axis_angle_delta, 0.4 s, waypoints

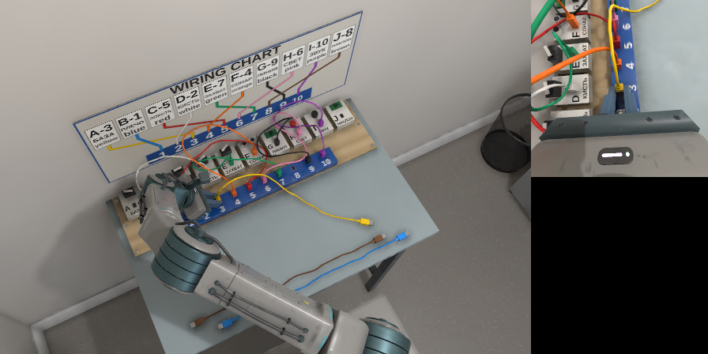R 597 106 53, 1 -58 -81, -100 -1 0, 14. Base. Camera 41 237 1358, 39 -20 -90, -44 -90 1

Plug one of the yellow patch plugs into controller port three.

position: 0.0 0.0 0.0; gripper: 2.9
base: 0.0 0.0 0.0
